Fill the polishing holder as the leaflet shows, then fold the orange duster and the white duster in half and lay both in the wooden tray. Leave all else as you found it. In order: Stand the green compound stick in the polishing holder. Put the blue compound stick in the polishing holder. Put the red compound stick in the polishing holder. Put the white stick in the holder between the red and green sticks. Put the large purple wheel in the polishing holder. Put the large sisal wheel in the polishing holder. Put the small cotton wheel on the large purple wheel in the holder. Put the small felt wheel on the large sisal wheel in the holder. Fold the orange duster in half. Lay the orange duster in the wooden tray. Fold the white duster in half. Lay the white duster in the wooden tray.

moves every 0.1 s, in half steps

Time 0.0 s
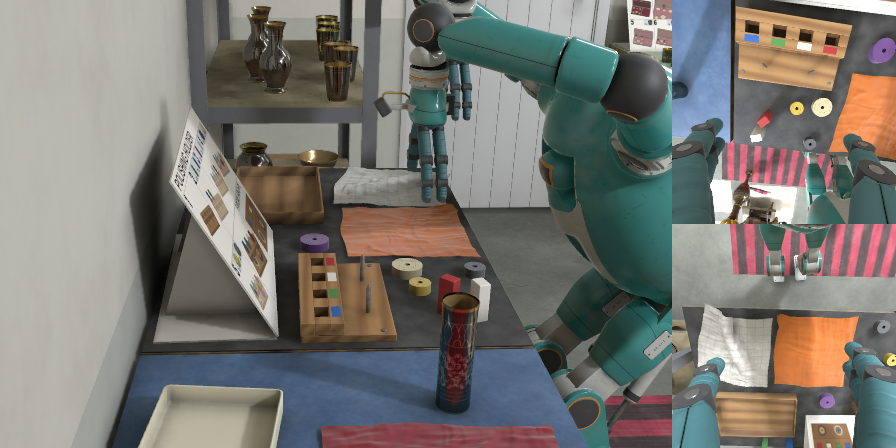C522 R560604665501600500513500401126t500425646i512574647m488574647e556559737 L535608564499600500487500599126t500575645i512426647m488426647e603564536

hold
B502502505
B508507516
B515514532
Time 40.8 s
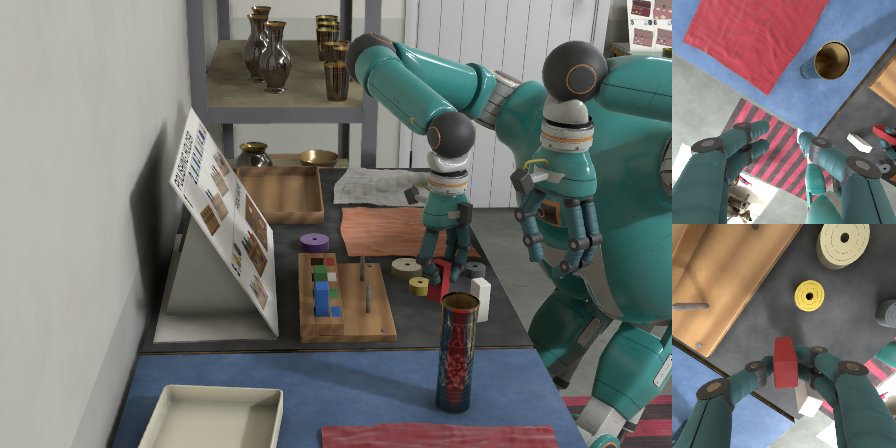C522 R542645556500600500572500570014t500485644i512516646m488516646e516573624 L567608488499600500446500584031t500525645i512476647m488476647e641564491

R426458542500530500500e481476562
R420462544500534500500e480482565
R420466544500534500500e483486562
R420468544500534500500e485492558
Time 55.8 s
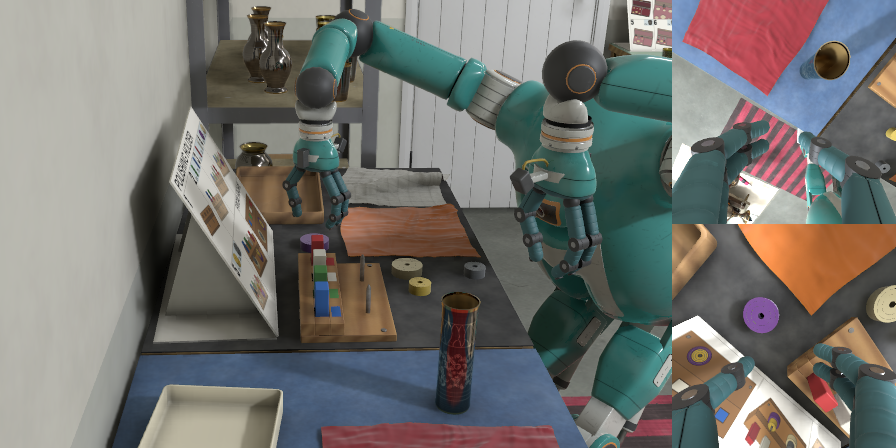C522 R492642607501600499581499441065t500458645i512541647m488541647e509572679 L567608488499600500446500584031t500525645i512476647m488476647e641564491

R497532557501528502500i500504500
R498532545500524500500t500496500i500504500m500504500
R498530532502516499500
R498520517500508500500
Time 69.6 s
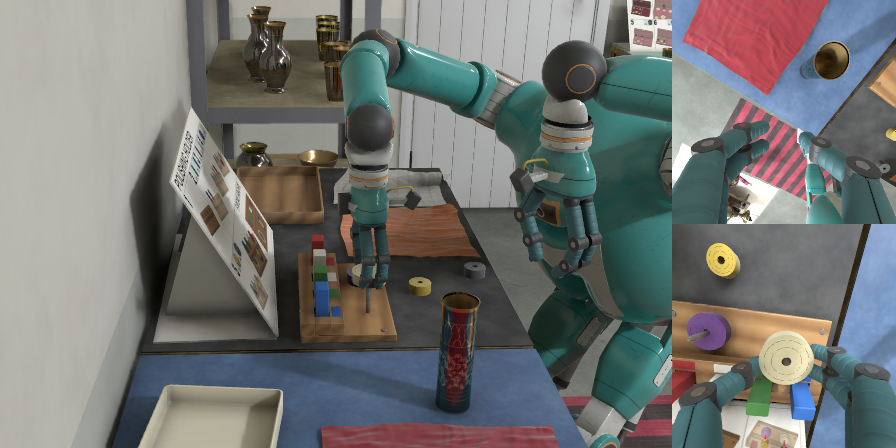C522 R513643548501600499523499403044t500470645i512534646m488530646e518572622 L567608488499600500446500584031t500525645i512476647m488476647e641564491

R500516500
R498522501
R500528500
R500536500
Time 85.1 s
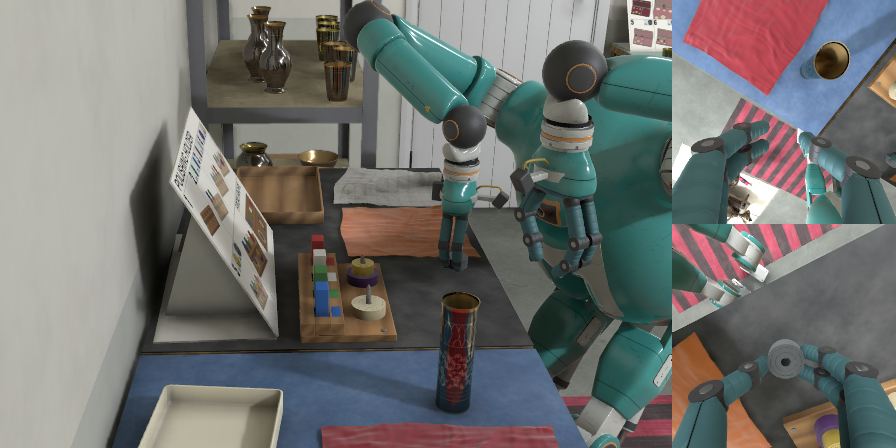C522 R551650580500600500467500406027t500478644i512525646m488520645e515562638 L567608488499600500446500584031t500525645i512476647m488476647e641564491

R423470433498508501500e498508494
R423472433500508500500e500510484
R423472433500508500500
R423474433500508503500
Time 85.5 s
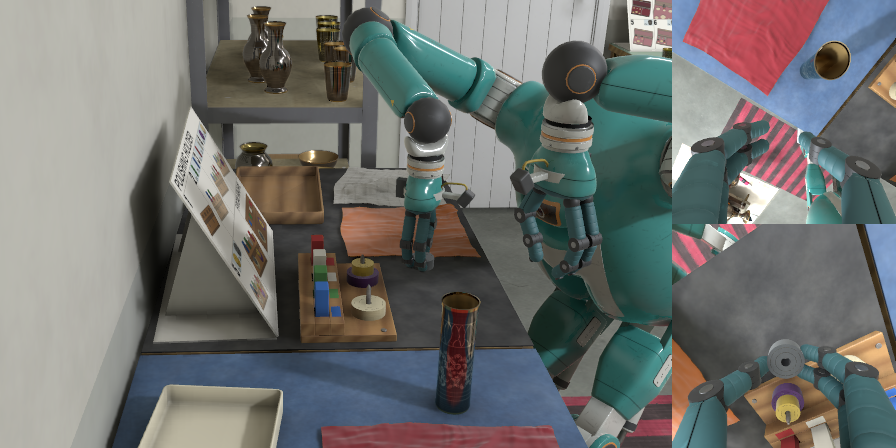C522 R535644565501600500461500408027t500478644i512525646m488520645e515564635 L567608488499600500446500584031t500525645i512476647m488476647e641564491

R423476433500508503500t500523490i500477492m500485495
R423478433500508500500e509520457
R426484437498508501500e512520454
R434492443498506501500e513522456
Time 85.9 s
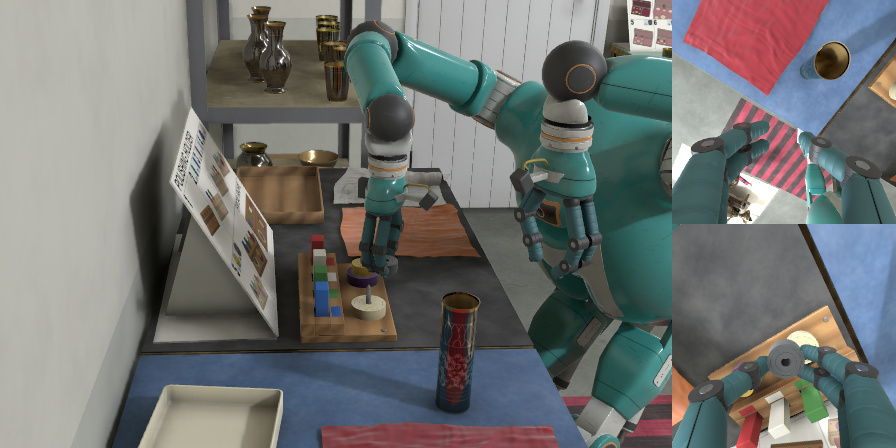C522 R519640551501600500456501410027t500478644i512525646m488520645e517569626 L567608488499600500446500584031t500525645i512476647m488476647e641564491

R454506462498504501500t500526489i500475491m500482494
R475512479t500529486i500472489m500480492
R490510490t500528487i500473490m500481493
Rt500522491i500477492m500485495
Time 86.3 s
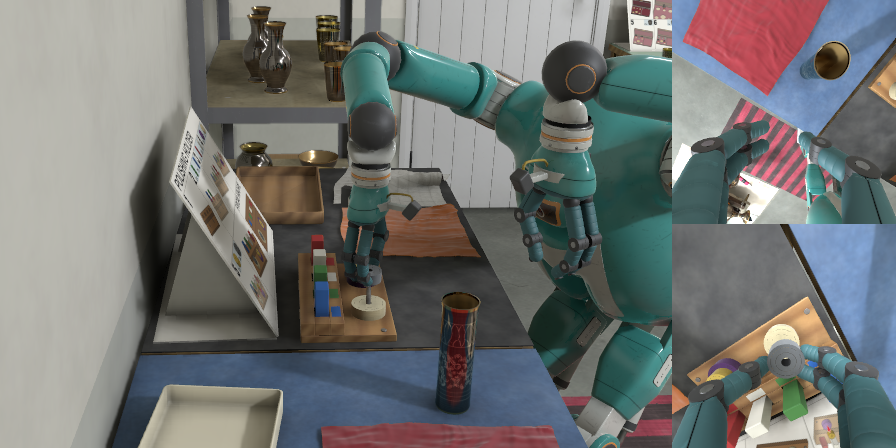C522 R514642547500600500455500411026t500478644i512525646m488520645e518573621 L567608488499600500446500584031t500525645i512476647m488476647e641564491

Rt500521492i500478493m500486496
hold
hold
R502500506499502498500
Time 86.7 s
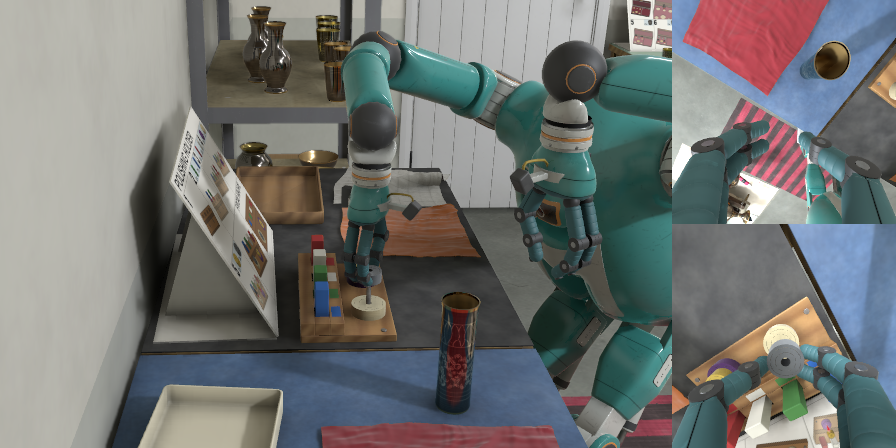C522 R514641547500600500455500411027t500478645i512524646m488520646e518573621 L567608488499600500446500584031t500525645i512476647m488476647e641564491

R503500510
R502504509499500498500
R500510503
R500514500
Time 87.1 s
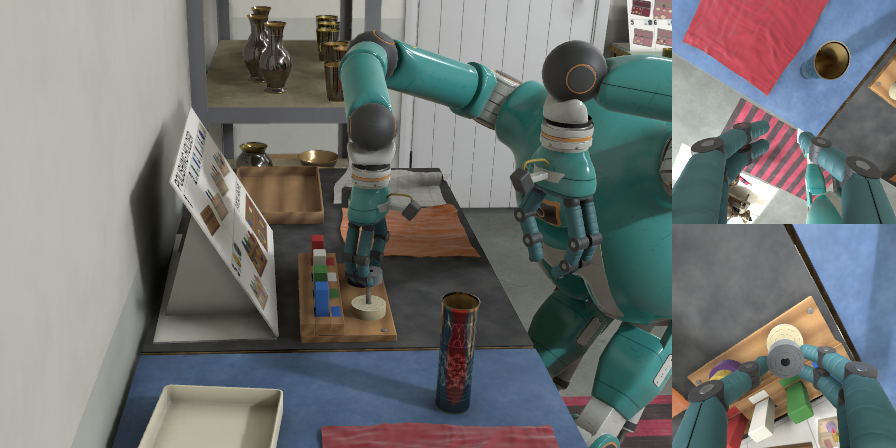C522 R514643549501600499455500411027t500478645i512524646m488520646e516573623 L567608488499600500446500584031t500525645i512476647m488476647e641564491

R500516500
R500522500
R500528500
R500534500
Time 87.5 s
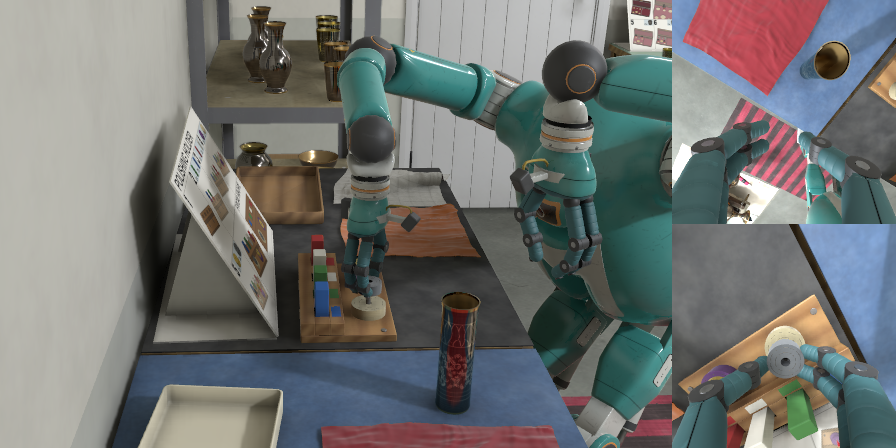C522 R514648549501600499455500411027t500478645i512524646m488520646e516575622 L567608488499600500446500584031t500525645i512476647m488476647e641564491

R502534499
R502524499
R500514500
Rt500525489i500476491m500484494
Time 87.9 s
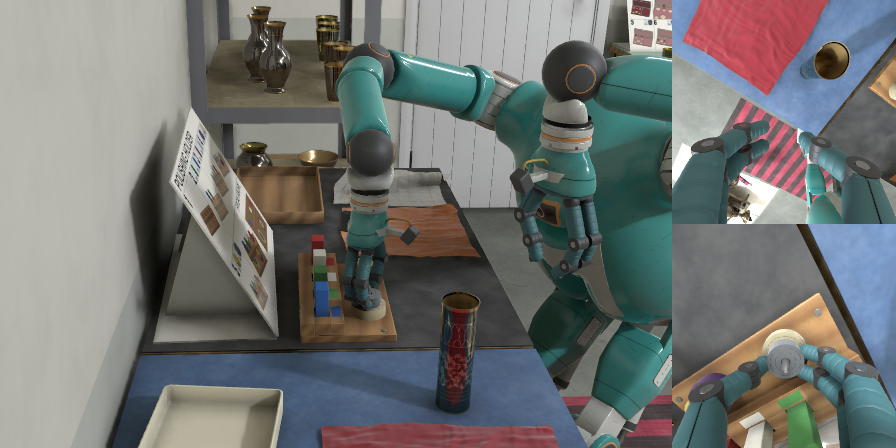C522 R514652549501600499455500411027t500478645i512524646m488520646e515578622 L567608488499600500446500584031t500525645i512476647m488476647e641564491

Rt500522491i500479492m500487495
Rt500525489i500476491m500484494
Rt500528487i500474490m500482493
Rt500523491i500479493m500485495
Rt500508497i500493498m500495498
Rt500499500i500501500m500501500
Rt500498500i500502500m500502500
Rt500497500i500503500m500503500
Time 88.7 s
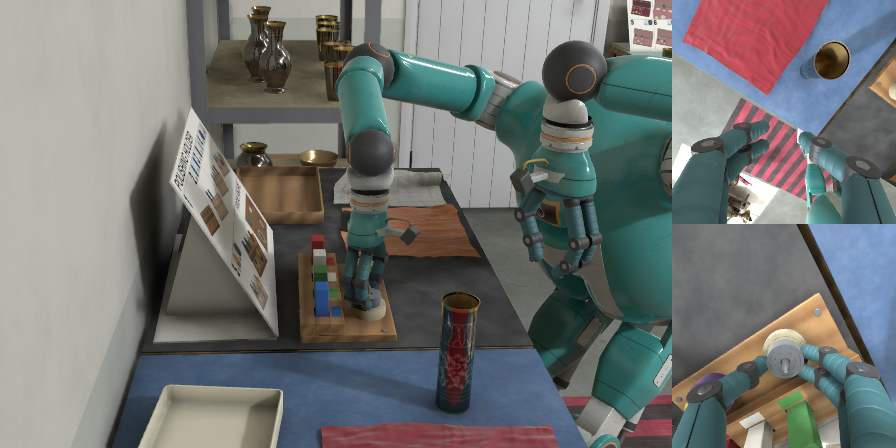C522 R514652549501600499455500411031t500476645i512526646m488521646e515578622 L567608488499600500446500584031t500525645i512476647m488476647e641564491

Rt500496500i500504500m500504500
Rt500493500i500507500m500509500
Rt500495500i500507500
Ri500506501
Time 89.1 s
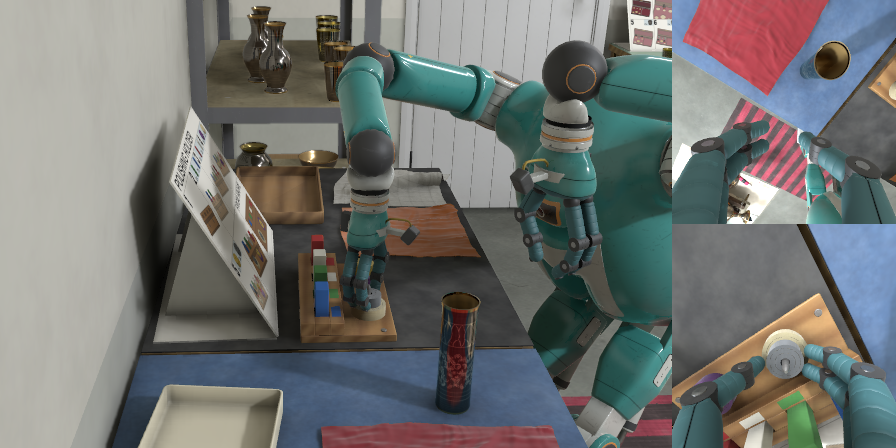C522 R514653549501600499455500411043t500470645i512531646m488528646e515578622 L567608488499600500446500584031t500525645i512476647m488476647e641564491

Rt500499501i500501501m500502501
R500496500i500498500
R500478500e507480502
R500454500
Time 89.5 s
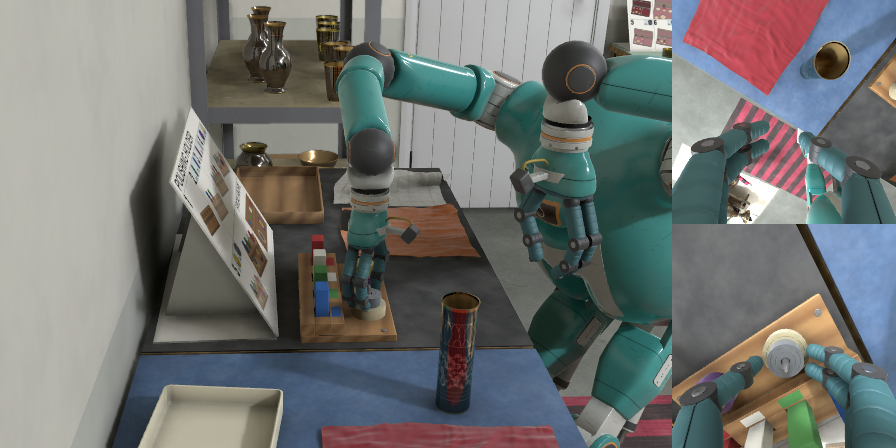C522 R514651549501600499455500411045t500468646i512532647m488531647e516576622 L567608488499600500446500584031t500525645i512476647m488476647e641564491

R502432499
R501424502
R500434500
R500454500
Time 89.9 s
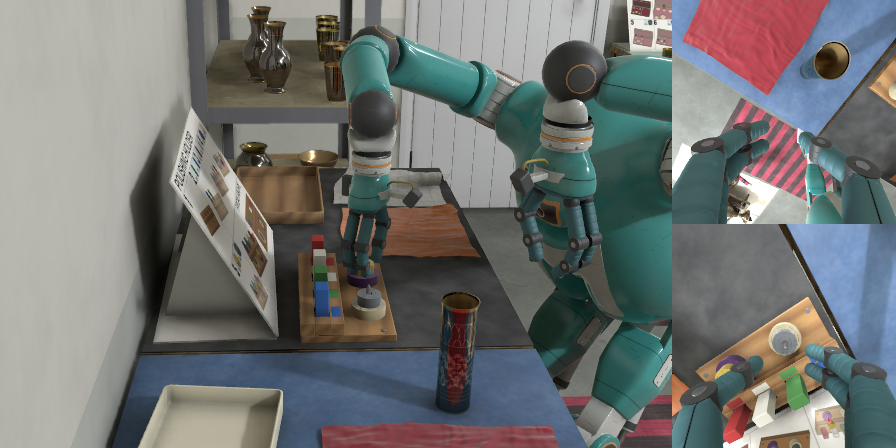C522 R514636549501600499455499411045t500469646i512531646m488530647e517570623 L567608488499600500446500584031t500525645i512476647m488476647e641564491

R500476500
hold
hold
hold
B499499497
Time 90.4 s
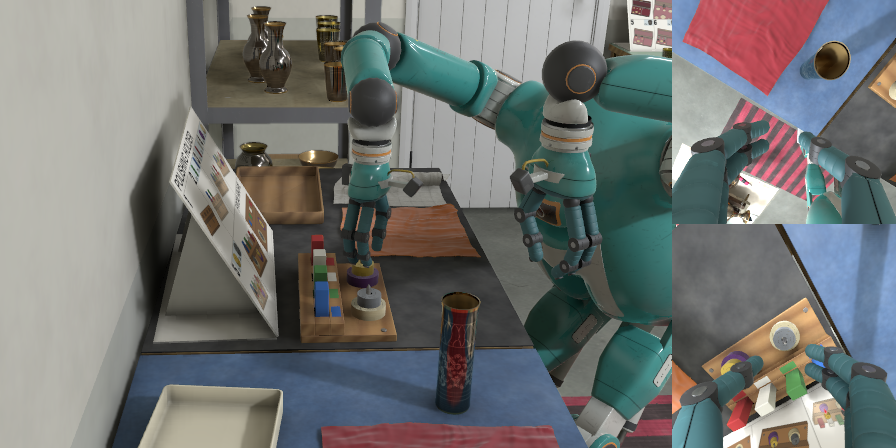C522 R514633549501600499455499411045t500469646i512531646m488530647e518569623 L567608488499600500446500584031t500525645i512476647m488476647e641564491

B497497488
B494495475
B490492461
B487489449
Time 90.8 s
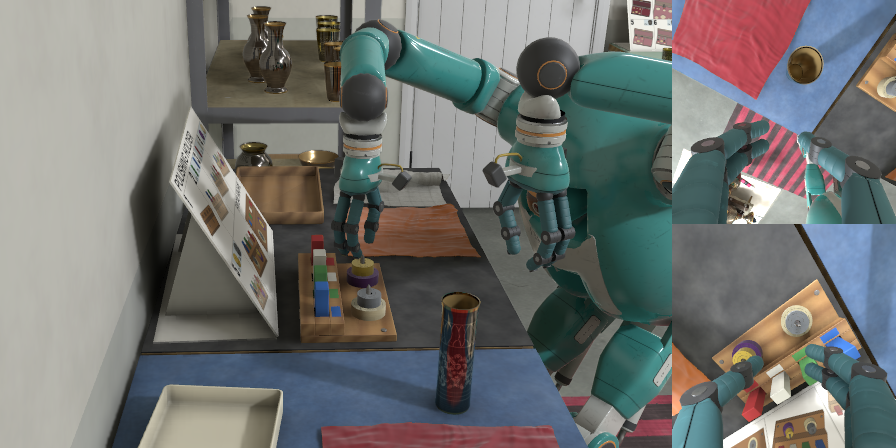C522 R510633560501600499449500414045t500469646i512531646m488530647e519569634 L559608496499600500452500588031t500525645i512476647m488476647e633564494

B485487440
B483486433
B482485427
B481485425
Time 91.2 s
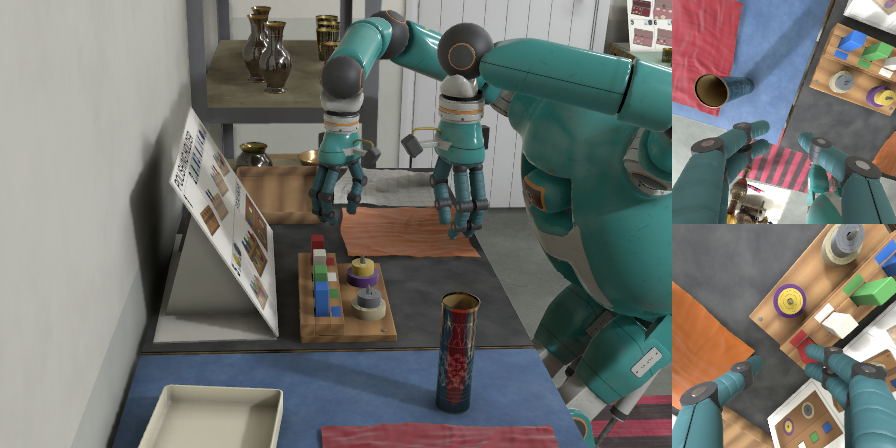C522 R503633594501600499433500426045t500469646i512531646m488530647e526569666 L538608522499600500470500596031t500525645i512476647m488476647e610564506

B481485425
B481486427
B483486432
B485488440
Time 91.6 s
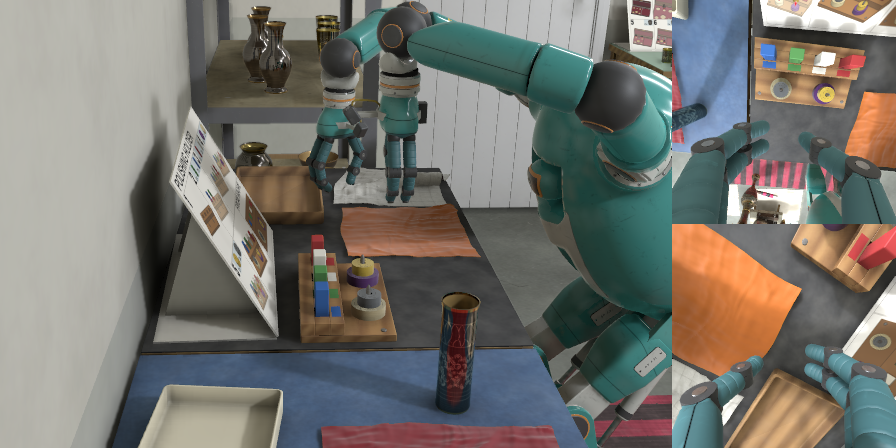C522 R503633633500600498418499443045t500469646i512531646m488530647e541569698 L522608555500600500492500600031t500525645i512476647m488476647e588564523

B488489449
B490492461
B493494472
B497497486
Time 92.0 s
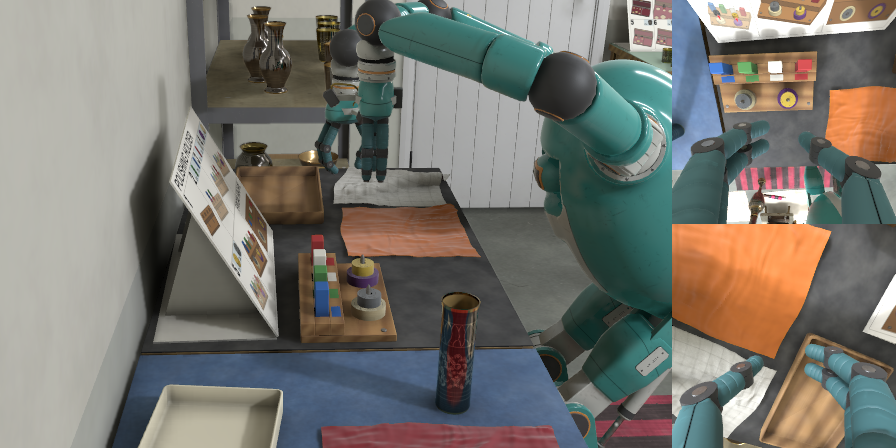C522 R507633656500600498412499453045t500469646i512531646m488530647e553569714 L516608576499600500505500600031t500525645i512476647m488476647e578564535

hold
hold
hold
hold
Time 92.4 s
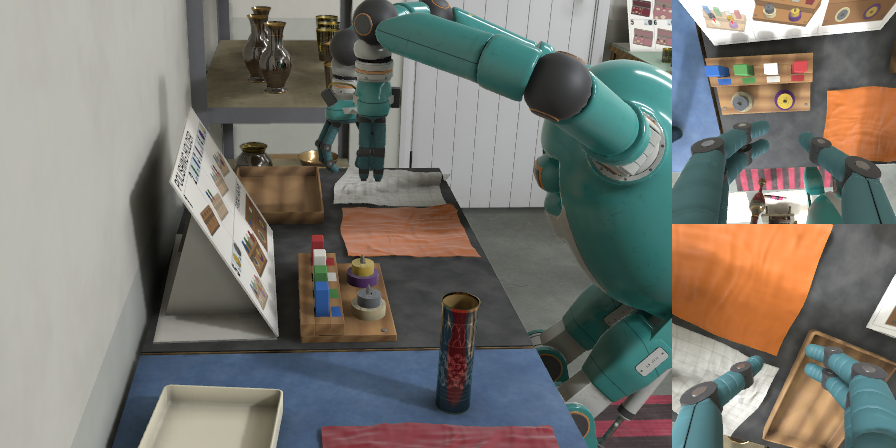C522 R507633656500600498411500454045t500469646i512531646m488530647e553569715 L515608576499600500505500600031t500525645i512476647m488476647e577564536

hold
hold
hold
R521506504500508503500t500502500m500499500 L509512511500514500500
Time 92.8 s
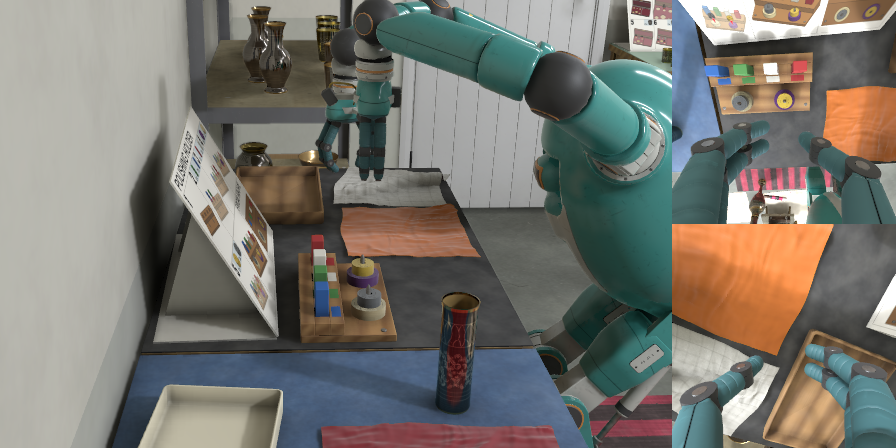C522 R507633656500600498411499455045t500469646i512531646m488530647e553569715 L515608577499600500506500600031t500525645i512476647m488476647e577564536

R545514508498518504500t500503500i500497500m500497500 L517522525497526500500
R563520511498526507500t500506499i500496500m500495499 L521528529496532501500
R574524512498530507500t500503500i500497500m500496500e524470545 L521528532498536501500
R583528513498534510500t500505498i500497499m500496499 L522530531498536501500
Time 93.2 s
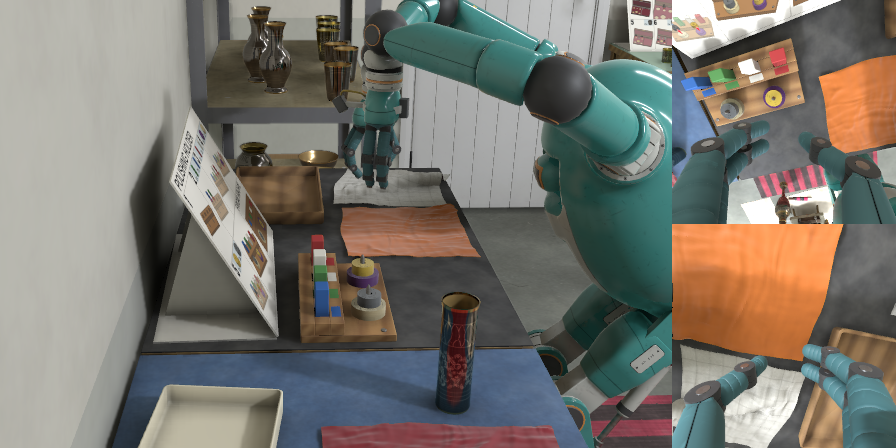C522 R521638659494600498404494473036t500473645i512528646m488526646e557564724 L520614583499600498531502595031t500525645i512476647m488476647e577566535

R583532513499534508500t500511497i500492498m500492498 L522530531497536500500
R577536512499532506500t500502500i500499500m500499500 L522530531497536500500
R566538511499528506500t500506499i500495499m500495499e513482507 L521530532498536501500
R545534508500518503500t500495502i500500501m500502501 L521530532498536501500
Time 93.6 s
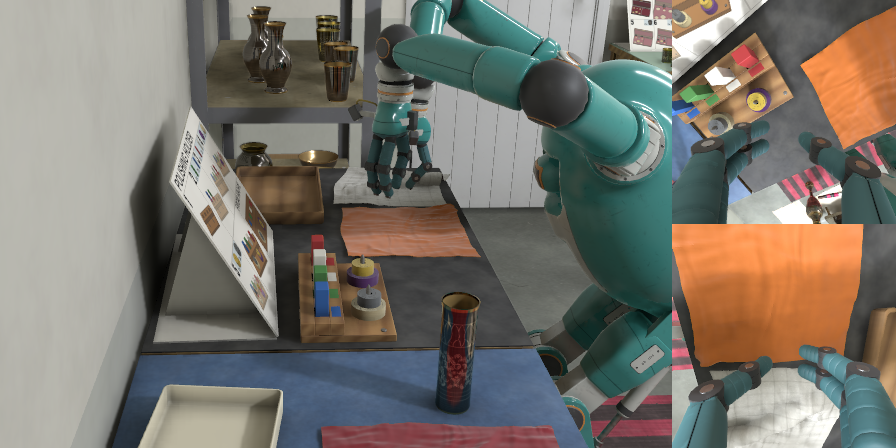C522 R537646662488599499401488495026t500480644i512523645m488522646e561560728 L525621590497600497555504583031t500525645i512476647m488476647e576567535

R524524504500510503500 L522530531498534501500e494500505
R508514501 L522530531497534503500e495496507
R503506500 L521530532497536503500
L522530531498536501500
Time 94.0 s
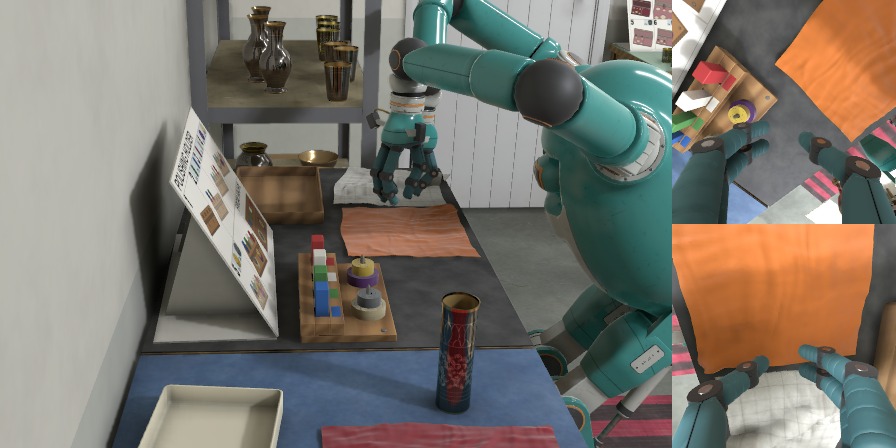C522 R539648662487599500401487498031t500475646i512524646m488524646e561559728 L529627597495600495575507565031t500525645i512476647m488476647e574567537

L522530531498534501500
L522530531500534503500
L522532531500536503500
L522532531500536503500
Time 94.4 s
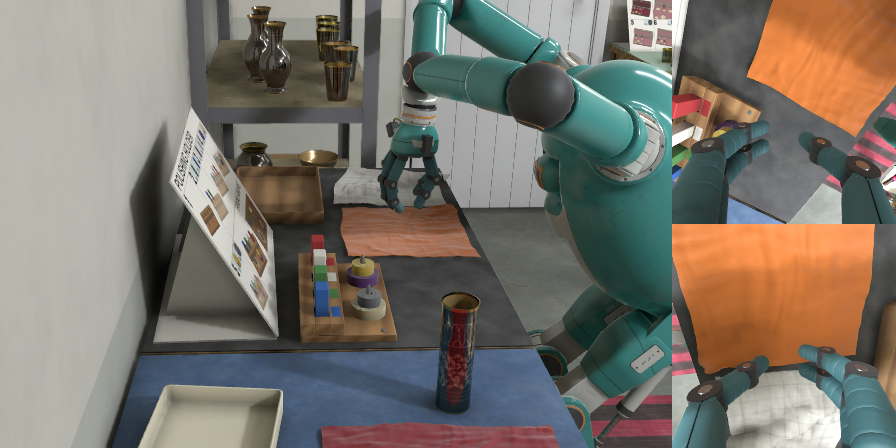C522 R539648662487599500401487498031t500475646i512524646m488524646e561559728 L534634604492600496590509543031t500525645i512476647m488476647e572568538

L522534531498534501500
L522536531500536503500e486500514
L519536531500536503500
L521538529500534503500
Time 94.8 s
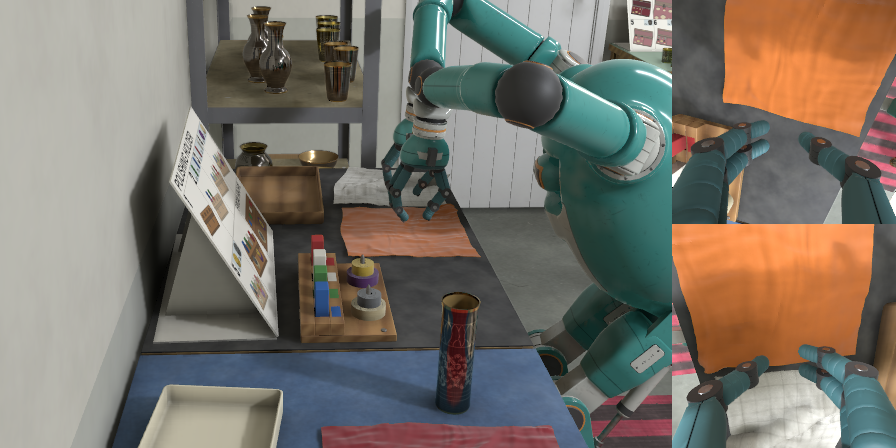C522 R539648662487599500401487498031t500475646i512524646m488524646e561559728 L539642610489599498598511518031t500525645i512476647m488476647e569569541

R500500500 L520542528500532503500
L514536520501524502500
L509528511500512500500
L504516505500506500500
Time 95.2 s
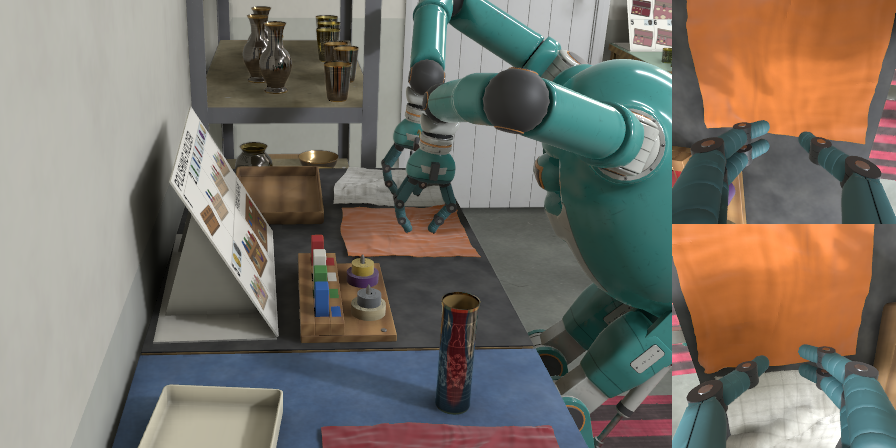C522 R539648662487599500401487498031t500475646i512524646m488524646e561559728 L542649614488599499599512503031t500525645i512476647m488476647e565572543

hold
hold
hold
hold
R501516507 L498516501500498500500
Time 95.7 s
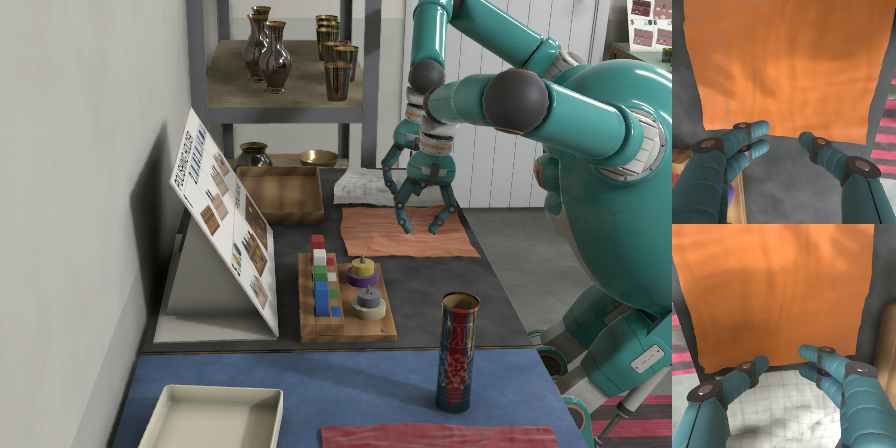C522 R539648662487599500401487498031t500475646i512524646m488524646e561559728 L542650614487599500599513502031t500525645i512476647m488476647e565572543

R504532515500498500500 L497532503
R503538513 L495538504
R502534509 L497534503
R501530504 L500530500e492508506
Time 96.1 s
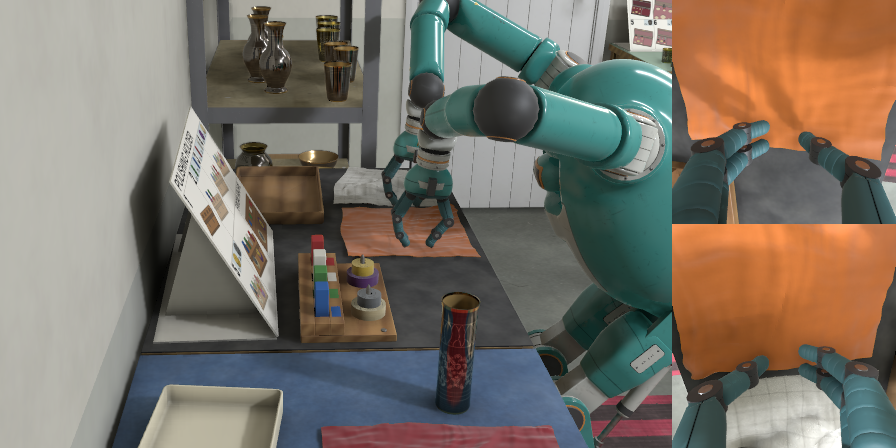C522 R539656665487599500401487497031t500475646i512524646m488524646e559563729 L541657615488599500599512503031t500525645i512476647m488476647e562575545

R501524502 L500524500
R500522500 L500520500
R500520500 L500520500
L497520500t500502501
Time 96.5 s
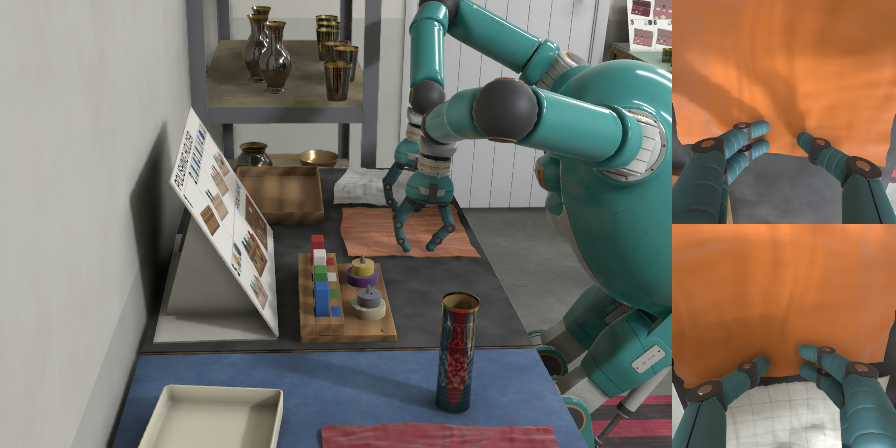C522 R540659665487599500401487497029t500477644i512524646m488524646e558565729 L542659615488599500599512503029t500522644i512476647m488476647e561576545

hold
R494512499 Lt500504503
R494512499500500500500t500497501 L494518499500498503500t500505503
Rt500497502 Lt500506504
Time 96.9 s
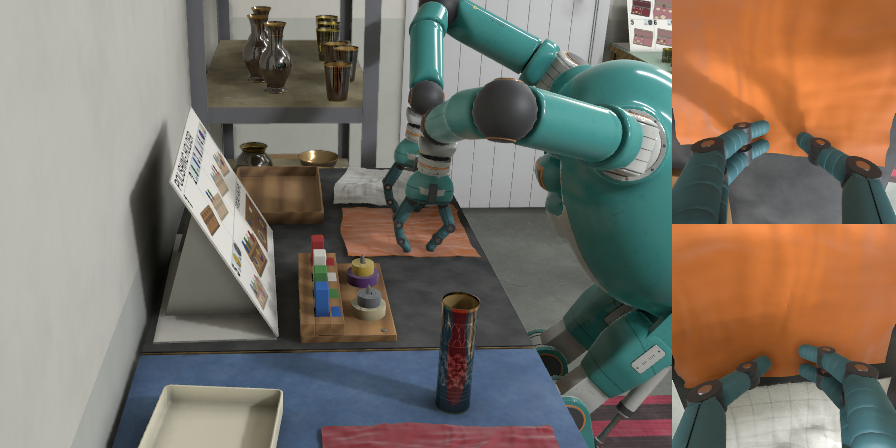C522 R540659665488599499401488496029t500477644i512524646m488524646e558565729 L542660615488599499599512503029t500522644i512476647m488476647e561576546

Rt500496502
R494510499 L492518499t500507504
R487506500 L486512498
R479502499t500495502 L478506498t500508504
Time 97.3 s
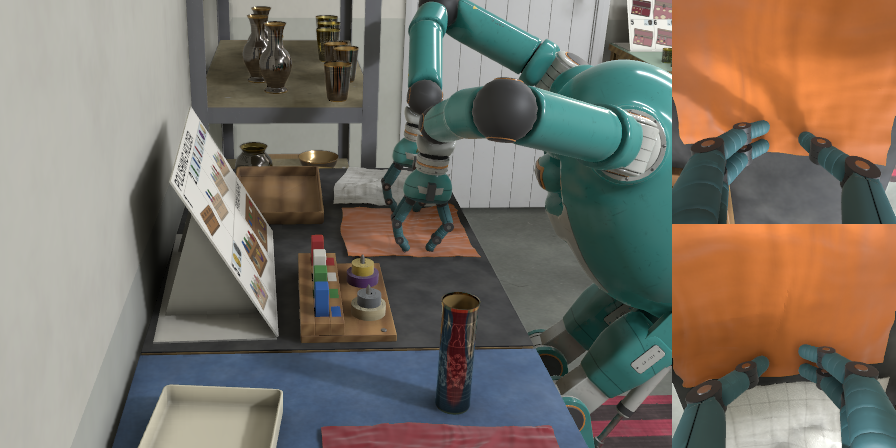C522 R539659665489599499401489496033t500473646i512524646m488524646e558565729 L541659615489599499599511503033t500526646i512476647m488476647e561576546

R469504500501500504500t500497502e498498491 L468506498501498504500
R460506499 L462508497t500502501
R456508500499500506500t500506500 L458512498501500507500t500496500
R456508500t500504499i500497500m500497500 L455514498t500494498i500505500m500505500
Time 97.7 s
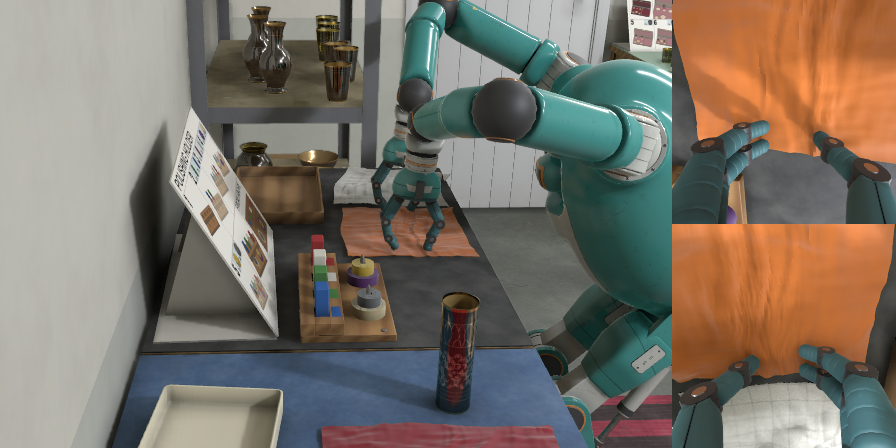C522 R533658664487599499401487496041t500465647i512524646m488524646e557566728 L535658615488599500599512503049t500542648i512476647m488476647e561576546

R459510500t500504498i500496500m500496500 L458514498t500507498
R467510501501502504500i500496500m500496500 L463514496499498508500t500505498i500506500m500506500
R477508500t500502498i500496500m500496500 L475512497i500506500m500506500
Rt500500499i500496500m500496500 Lt500497500i500506500m500506500
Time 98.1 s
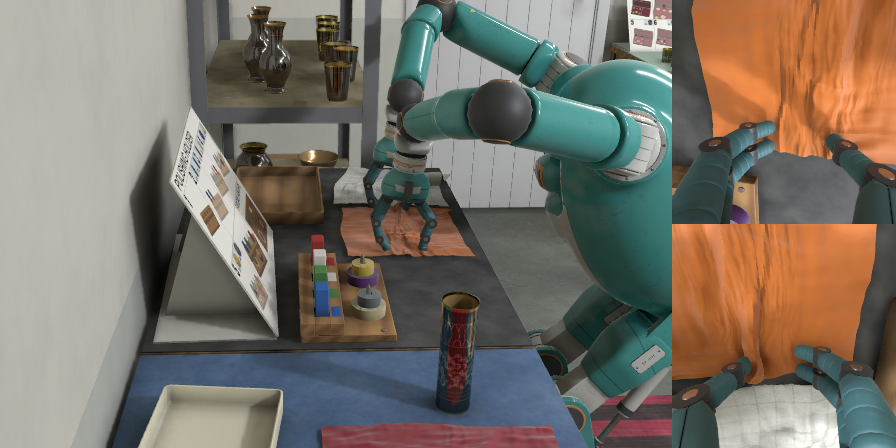C522 R529658664487599500401487497044t500457646i512519646m488519646e557567728 L530658615487599500599513503055t500555645i512483647m488483647e560577547

R488508502499500506500t500500499i500496500m500496500 Lt500495500i500506500m500506500
R490508500t500501500i500496500m500496500 Li500506500m500506500
Rt500501500i500496500m500496500 Li500506500m500506500
Ri500496500m500496500 Li500506500m500506500
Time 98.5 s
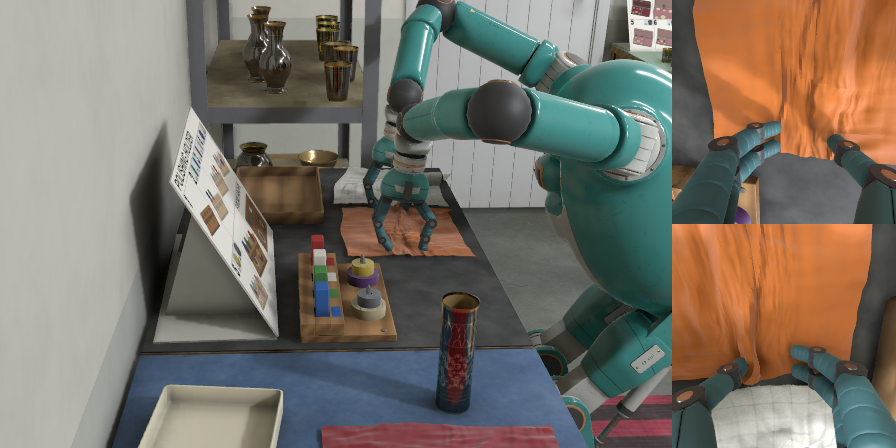C522 R528658664486599499401486497043t500454645i512515646m488515646e556567728 L530658615487599500599513503049t500556644i512490647m488490647e560577547

Ri500496500m500496500 L493512498i500506500m500506500
R496510501t500501500i500496500m500496500 Li500506499m500506499
Rt500501501i500496500m500496500 Li500506499m500506499
Ri500496500m500496500 Li500506500m500506500
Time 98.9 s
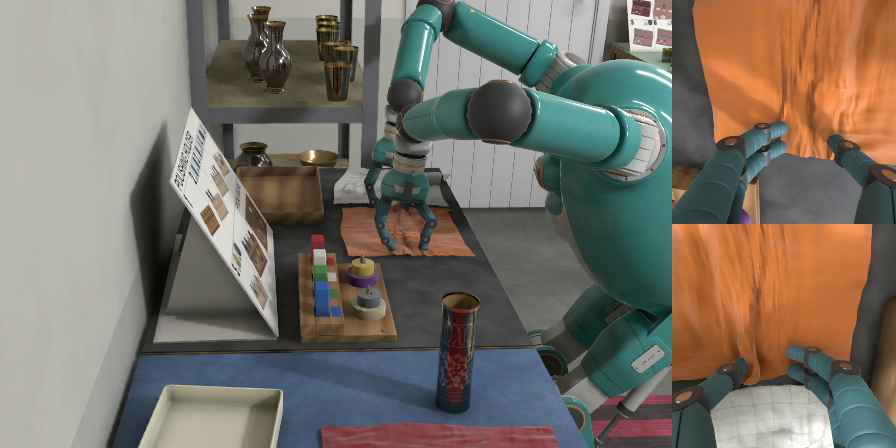C522 R528658664486599499401486497039t500454645i512510646m488510646e557567728 L530658615487599500599513503042t500556644i512497646m488497646e560577547

Ri500496500m500496500 Lt500486501i500504498m500504498
Ri500496500m500495500 Lt500490501i500503500m500503500
Ri500496500m500495500 Lt500487501i500504498m500504498
Ri500495500m500495500 Lt500477500i500510495m500510495
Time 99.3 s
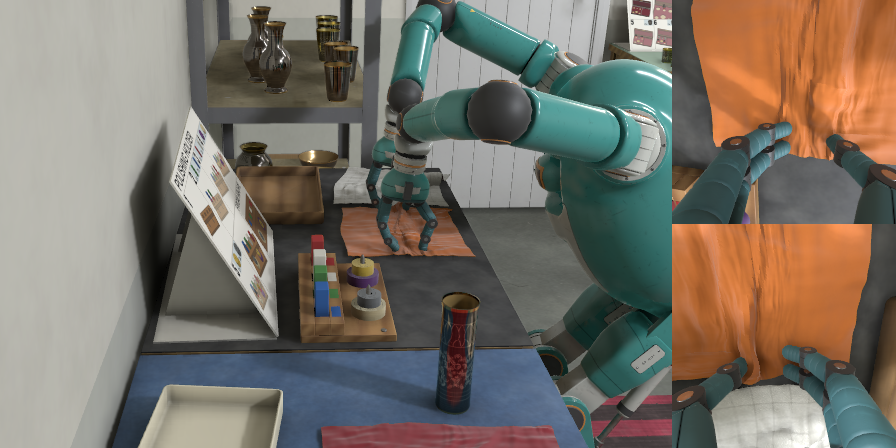C522 R528658664486599499401486497034t500454645i512506646m488505647e557567728 L530659615487599500599513503036t500555644i512501645m488501645e560577547

Ri500495500m500495500 Lt500488501i500502499m500502499
Ri500495500m500496500 Lt500478500i500506497m500506497
Rt500505500i500498499m500498499 Lt500490501i500498502m500498502
Rt500514499i500493496m500493496 Lt500479500i500505498m500505498
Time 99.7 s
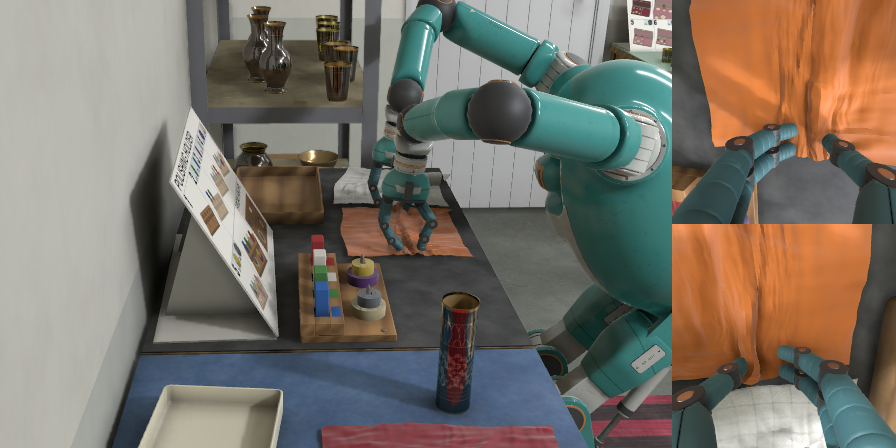C522 R528658664486599499401486497029t500455645i512501646m488501646e557567728 L530659615487599500599513503027t500550644i512506644m488506644e560577547

Rt500506500i500499500m500499500 Lt500490500i500498501m500498501
Ri500499500m500499500 Lt500479499i500505497m500505497
Rt500515499i500494497m500494497 Lt500491500i500498501m500498501
Rt500507500i500498499m500498499 Lt500481499i500505498m500505498
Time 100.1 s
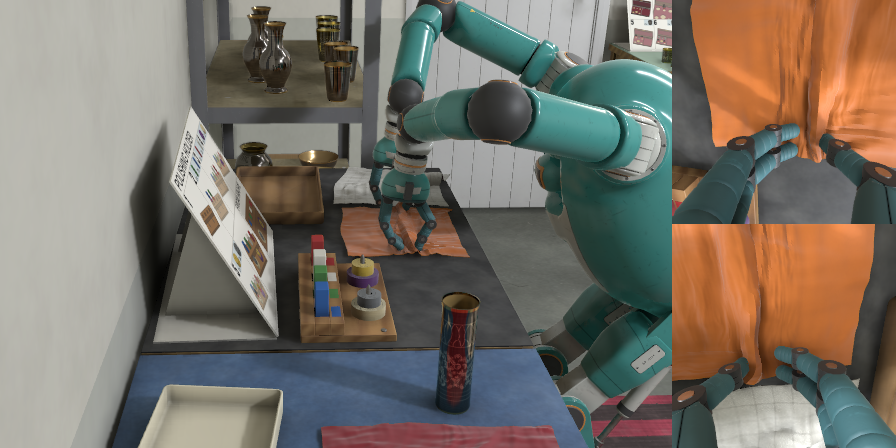C522 R529659664487599499401487497022t500457645i512496644m488496644e557567728 L530659615487599500599513503021t500545645i512507643m488507643e560577547

Rt500518498i500493496m500493496 Lt500492500i500496502m500496502
Rt500501501i500504503m500505503 Lt500482499i500503499m500503499
R488506502t500510500i500500501m500500501 L490508498t500493500i500496502m500496502
Rt500501501i500505504m500506504 Lt500482498i500504498m500504498
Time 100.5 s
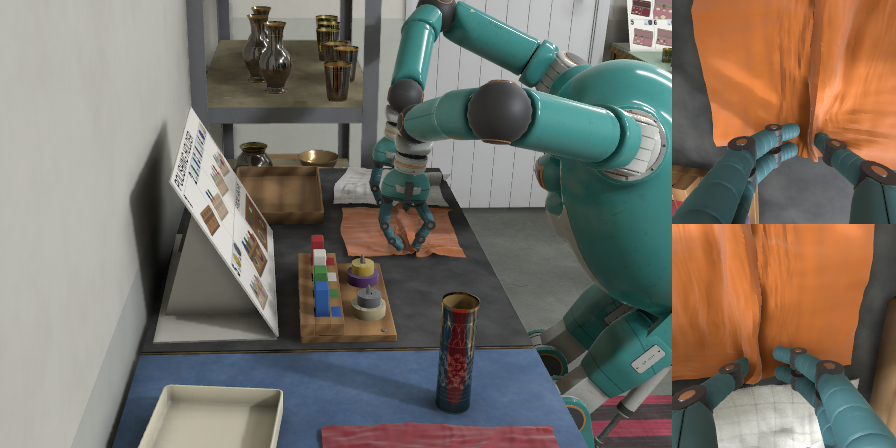C522 R528658664487599499401487497023t500456645i512497645m488497645e557567728 L530659615487599500599513503016t500541645i512507643m488507643e560577547

Rt500512499i500498499m500498499 Lt500494500i500496502m500496502
Rt500522497i500491495m500491495 Lt500484498i500504498m500504498
Rt500532493i500485490m500484490 Lt500496501i500495503m500495503
Rt500499501i500505503m500505503 Lt500486498i500503498m500503498
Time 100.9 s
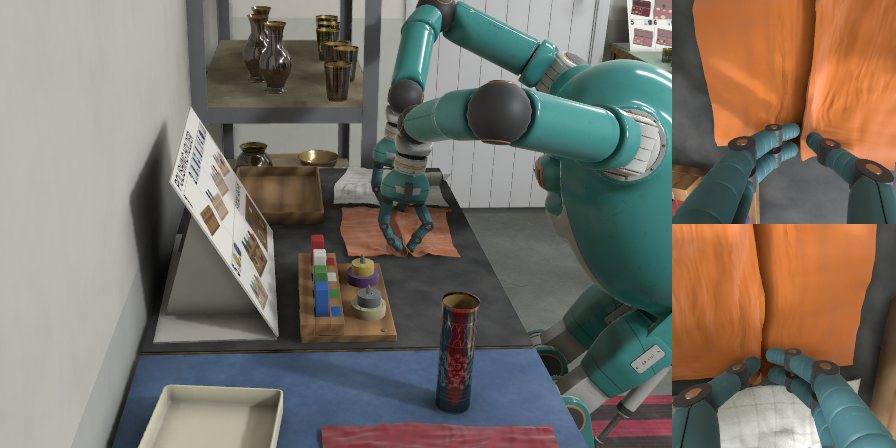C522 R529659664487599500401487497001t500469644i512488640m488487640e557567728 L530659615486599499599514504009t500533644i512507644m488507644e559577547

Rt500507499i500503502m500503502 Lt500499501i500494503m500494503
Rt500515497i500499500m500499500 Lt500489498i500502498m500502498
Rt500510499i500501500m500501500 Lt500499501i500496502m500496502
R494504499t500519496i500495497m500495497 L496504498t500489498i500504498m500504498
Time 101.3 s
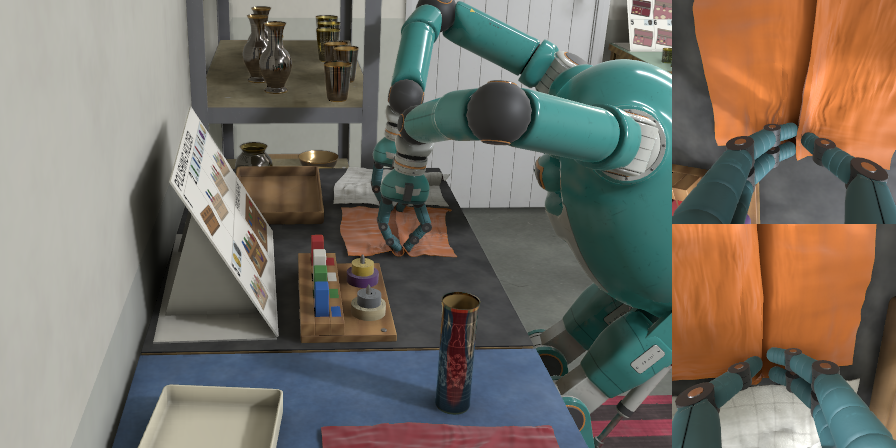C522 R529659664486599500401486497006t500468645i512491642m488491642e557567728 L530659615485599499599515504004t500527644i512506644m488506644e559577547

R492502499t500526492i500491494m500491494 L496502498t500481494i500510494m500510494
Lt500477492i500513492m500513492
R489500499t500502501i500509505m500509505
Rt500509498i500507504m500507504 Li500510494
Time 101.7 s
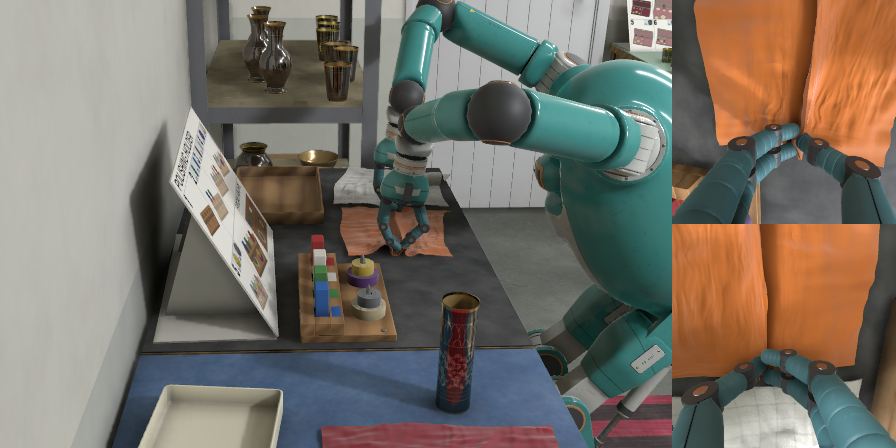C522 R529659664486599500401486497000t500471645i512489641m488489641e557567728 L529659614485599499599515504000t500520643i512508643m488508643e560577547

Rt500501501i500512507m500512507 Lt500483493
Rt500514497i500499500m500499500
Rt500524492i500492495m500492495
Rt500528490i500487492m500488492
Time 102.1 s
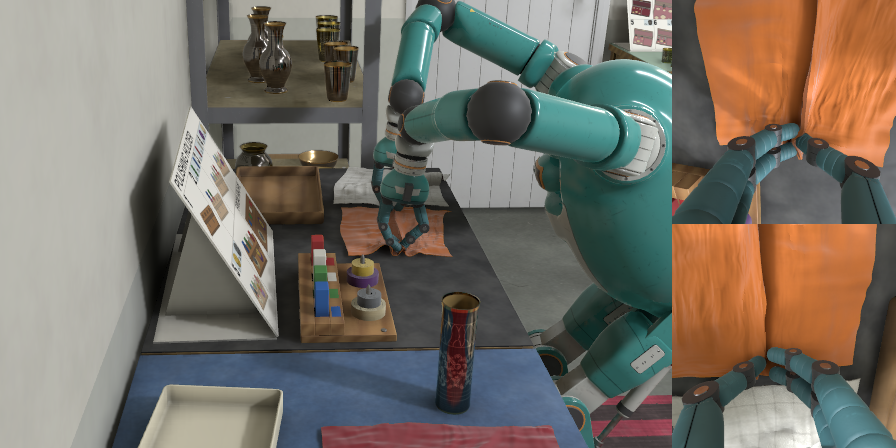C522 R529659664487599500401487497000t500473645i512489641m488489641e557567728 L529659614485599499599515504000t500520643i512508643m488508643e560577547

Ri500491494
Rt500502500i500511506m500511506
Rt500510497i500507504m500506504
Rt500520493i500499500m500499500
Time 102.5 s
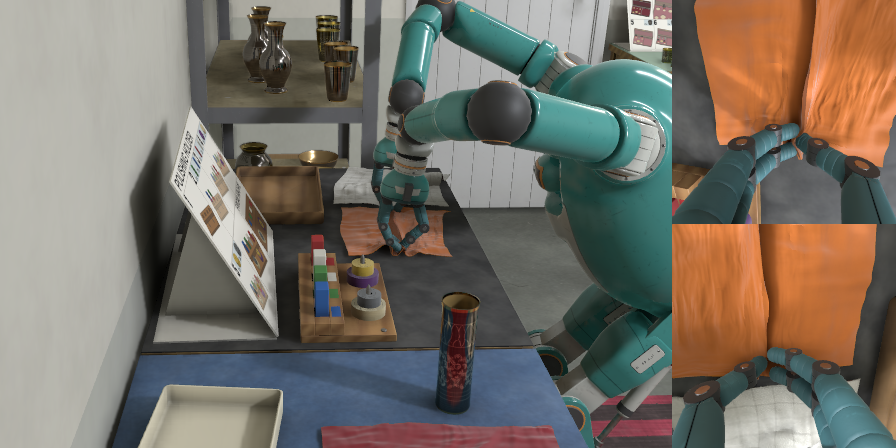C522 R529659664486599500401486497001t500473645i512492642m488491642e557567728 L529659614485599499599515504000t500520643i512508643m488508643e560577547

Rt500526490i500491494m500491494
hold
R486490501t500501500i500511506m500511506 L497492500
R484470500t500510498i500506504m500506504 L497472500
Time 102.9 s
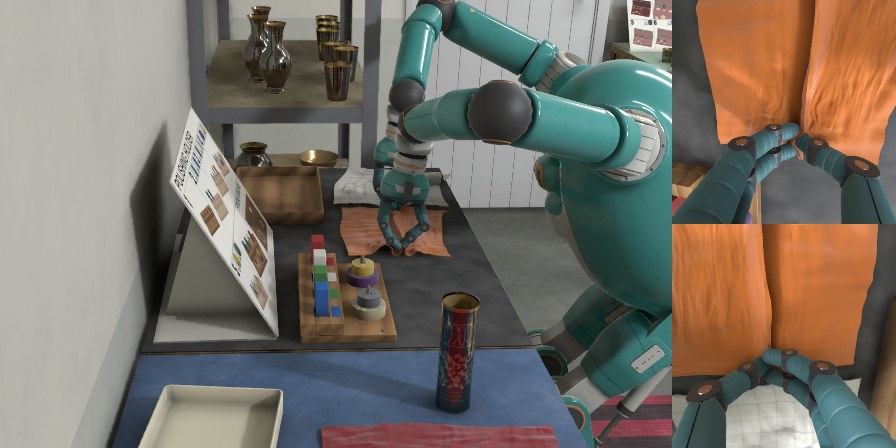C522 R528658664486599500401486497000t500477644i512490641m488490641e557567728 L529658614485599499599515504000t500520643i512508643m488508643e560577547

R486456498t500520493i500499499m500499499 L497460500e512476498
R497460500t500500501i500508504m500508504 L500460500
R503470500t500500502m500508504e510480500 L501470502
R500486500 L500486500
